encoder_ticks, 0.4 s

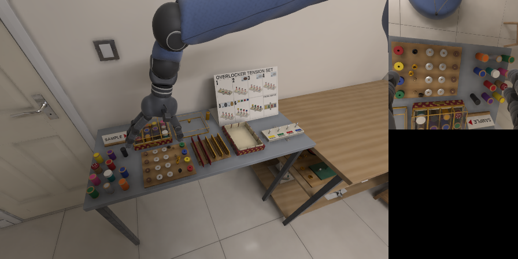R joints 120 13 -105 120 -53 25 89, 521 170 241, -14 22 -96, -39 89 26, 152, tips 0 -92 177, 15 90 178, -15 90 178. Torso joints 659. Base. Head 4 43. Camera 139 3 659, 72 5 -69, 7 -100 0
3412,2197,856,3411,1447,2329,3065,152,0,-92,177,15,90,178,-15,90,178,659,0,0,2048,2096,2540

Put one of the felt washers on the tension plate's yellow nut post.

3453,2151,813,3412,1453,2323,3094,152,0,-92,177,15,90,178,-15,90,178,659,0,0,2048,2095,2540
